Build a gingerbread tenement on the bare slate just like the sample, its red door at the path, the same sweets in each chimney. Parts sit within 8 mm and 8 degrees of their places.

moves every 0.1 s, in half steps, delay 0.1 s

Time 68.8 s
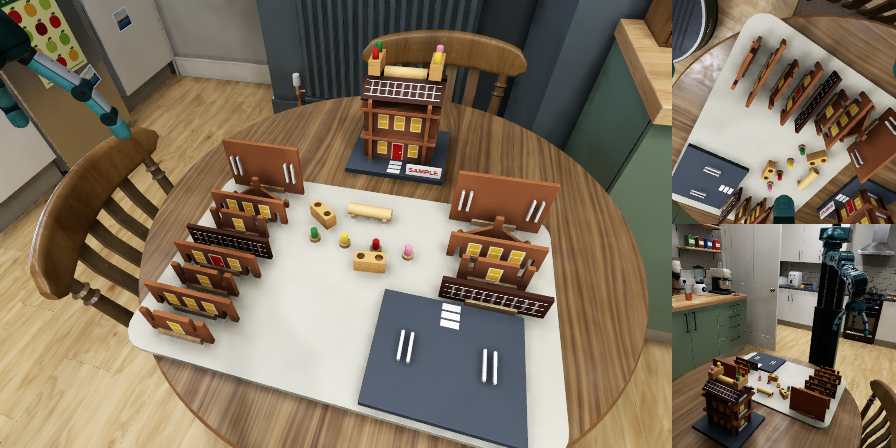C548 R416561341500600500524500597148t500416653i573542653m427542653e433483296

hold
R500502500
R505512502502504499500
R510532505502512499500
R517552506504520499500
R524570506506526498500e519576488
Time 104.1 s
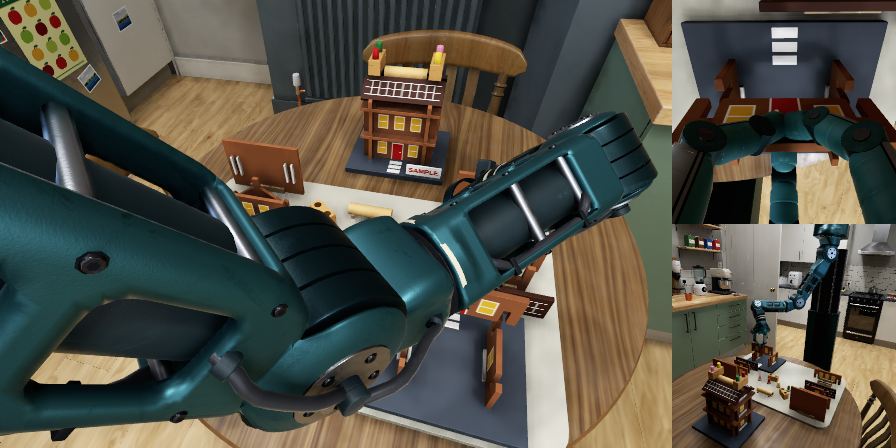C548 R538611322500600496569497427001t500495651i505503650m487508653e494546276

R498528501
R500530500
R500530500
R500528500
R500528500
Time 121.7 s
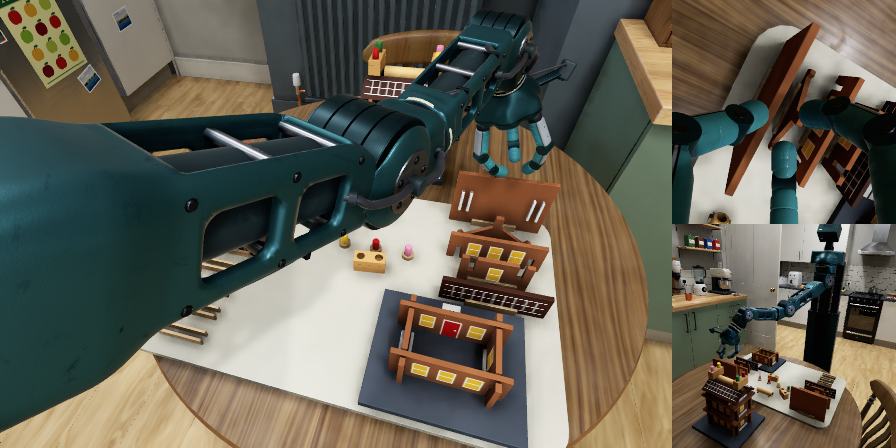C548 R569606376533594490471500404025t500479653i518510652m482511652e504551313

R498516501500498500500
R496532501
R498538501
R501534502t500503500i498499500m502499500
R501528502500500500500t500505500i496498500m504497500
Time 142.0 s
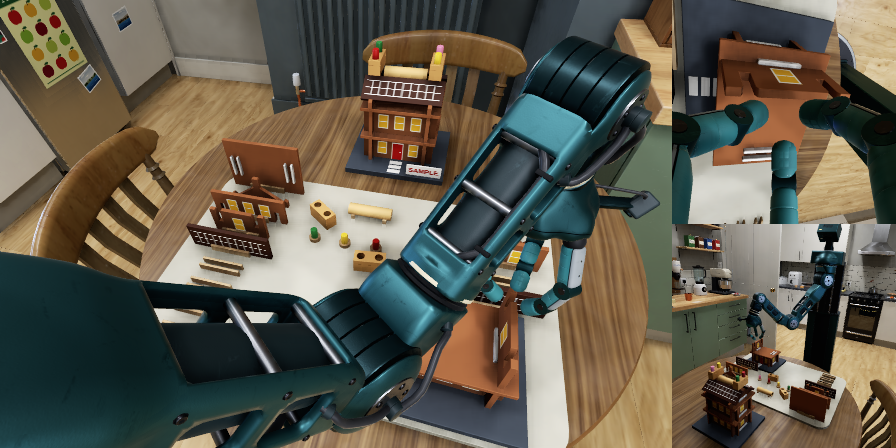C548 R548600314491595470449470419025t500479652i518510653m482511653e501578285

R450508579501430510500
R446512579501430512500
R442514578503430512500
R436518579505430511500
R430520579508430512500
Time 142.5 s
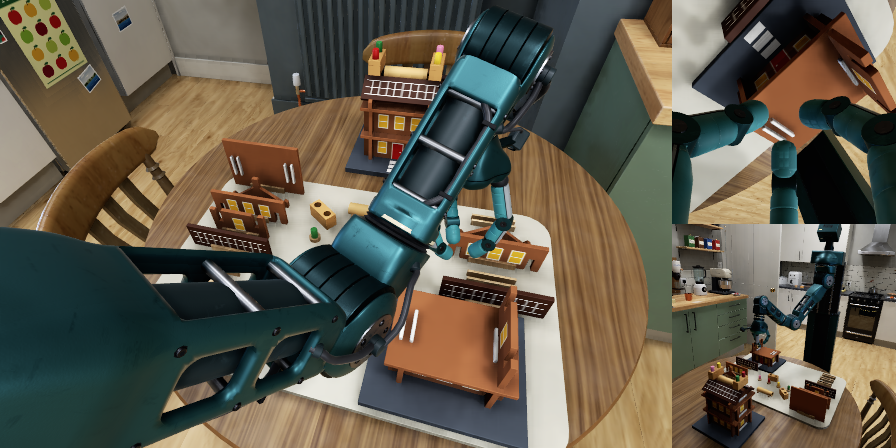C548 R535601334503594467509467406025t500479652i518510653m482511653e496576295

R425522577508432512500
R420522574510434512500
R416522569510438514500
R412522563513440515500
R409522560513442515500
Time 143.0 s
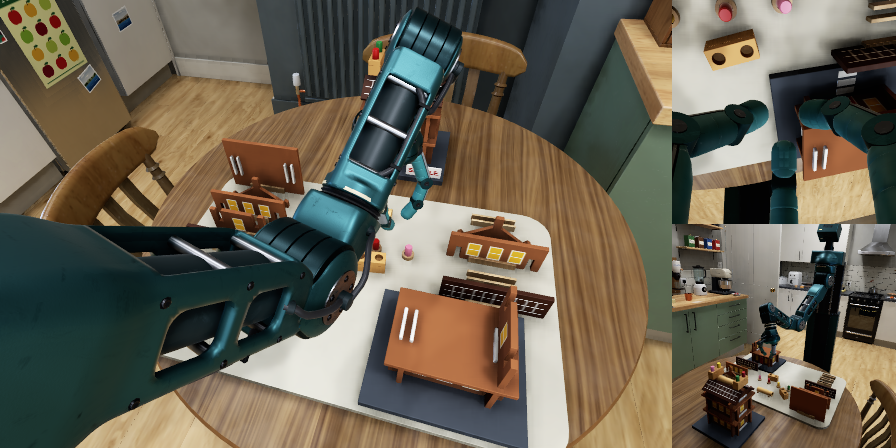C548 R515607354510597478565477428025t500479652i518510653m482511653e488574303

R406522555513446515500
R404522549513448517500
R402522544514450519500
R399520540514450519500
R398520534514454519500
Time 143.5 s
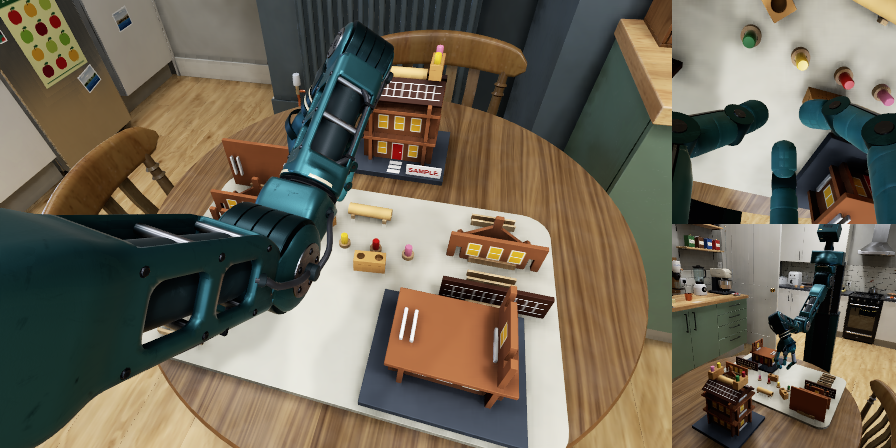C548 R487614369502600495596496471025t500479652i518510653m482511653e479573309

R396520529514456519500
R396520522514458521500
R397518520514460521500
R406518515512466519500
R419518509511472517500
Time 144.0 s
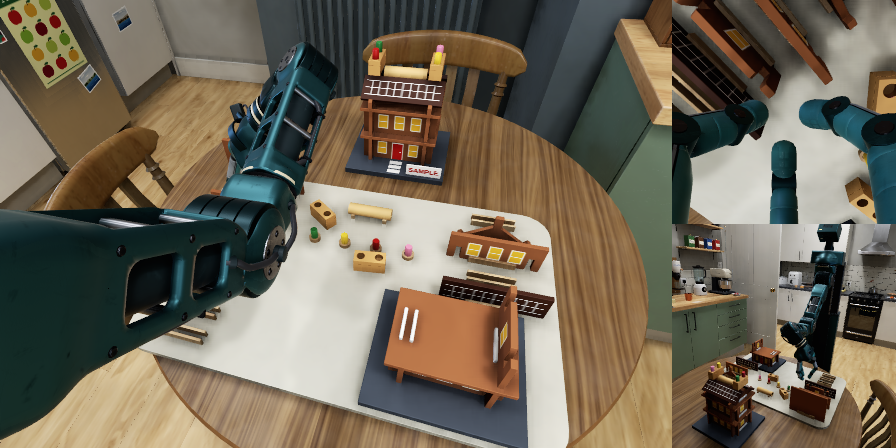C548 R460619376485599505599514510025t500479652i518510653m482511653e470573312

R439520506508480514500
R459520504505486511500
R482510503
hold
R500500500
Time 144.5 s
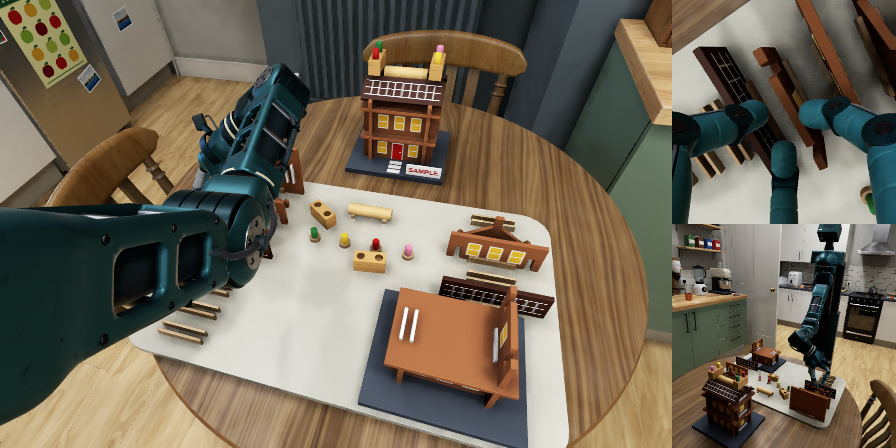C548 R448623378475597507595522524025t500479652i518510653m482511653e468572313

hold
R500502500
R499512498
R501524498500498500500
R501532498
R500530500t500502500i497498500m503498500
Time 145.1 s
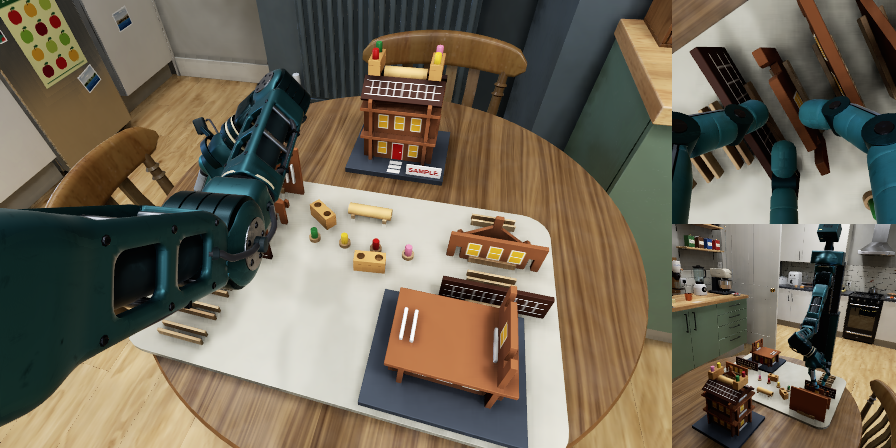C548 R448626377475597507594522525025t500479652i518510653m482511653e468572313

R500528500t500504500i495497500m505497500
R500524500t500504500
R500514500t500504500i495497499m505497499
Rt500504500i495497499m505497499
Rt500504500i499500500m505497500
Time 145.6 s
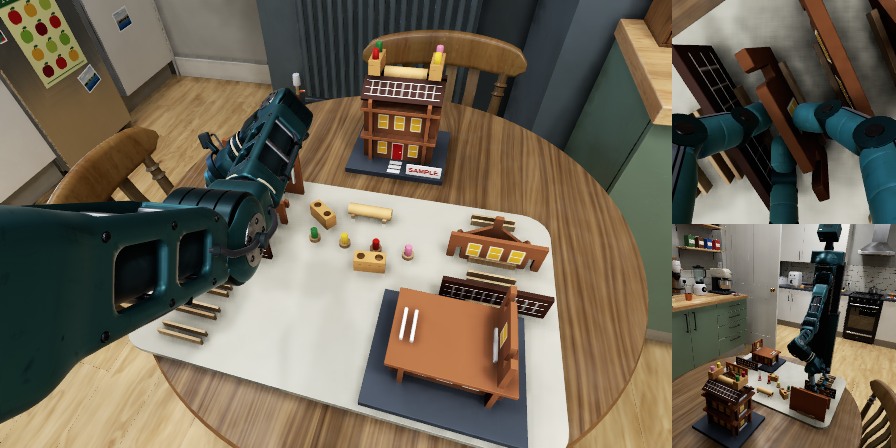C548 R448632377475597507594522525015t500483652i513508653m487508653e468572313

Rt500505500m499500500
Rt500505500
Rt500505500
Rt500506500
Rt500506497i490494495m508495496
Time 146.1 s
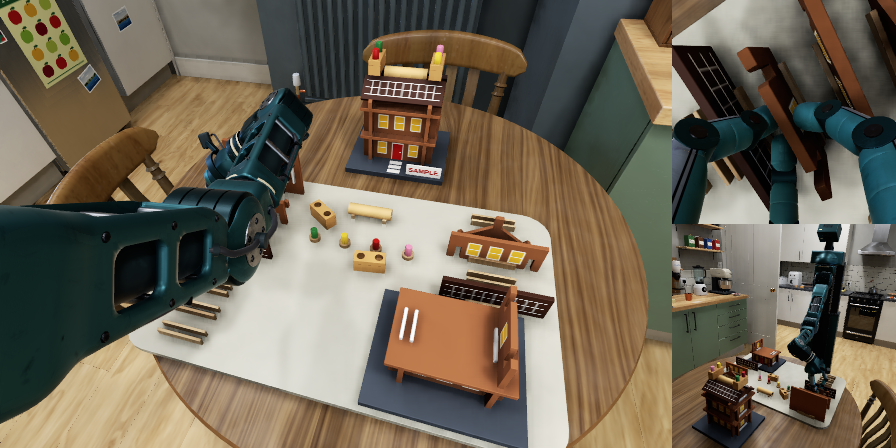C548 R448632377475597507594522525012t500489653i514508653m487507653e468572313

Rt500518488i474485482m524486484
Rt500527479i462478467m534480470
Rt500529477i459476461m532482470
Rt500527479i459476460m530483471
R500498500t500526481i459477462m531482470
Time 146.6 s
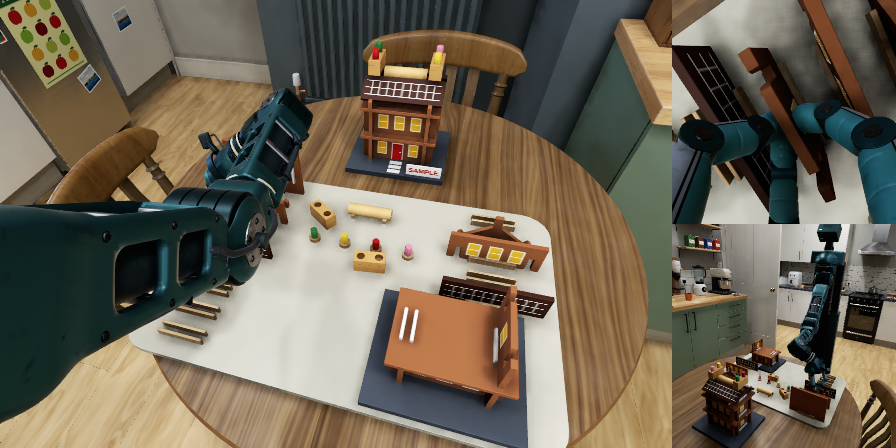C548 R448632378475597507594522525002t500494650i513508652m494503649e468572313

R500486500t500527479i460477463
R500474500
R506464498500502500500
R513458496501506498500
R536458494502514493500
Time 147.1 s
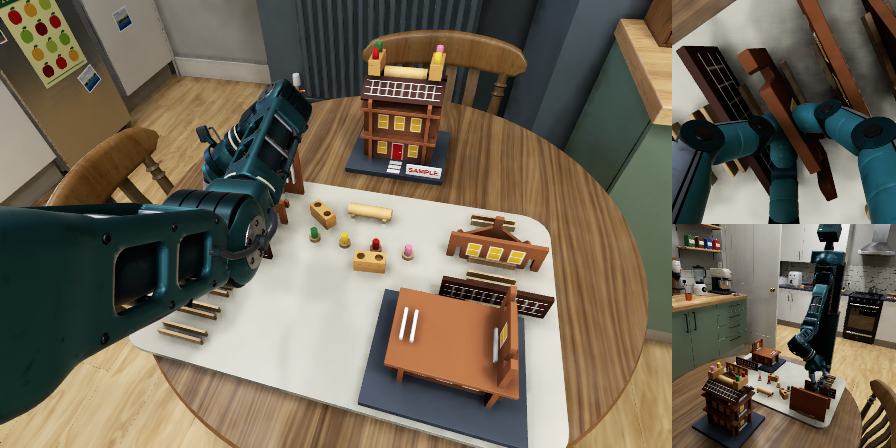C548 R448627377475597507594522524001t500494650i513508652m494503649e468573312

R559462487501520489500
R579468479500530487500
R591474471502538487500
R595480461504542486500
R595484455504544486500
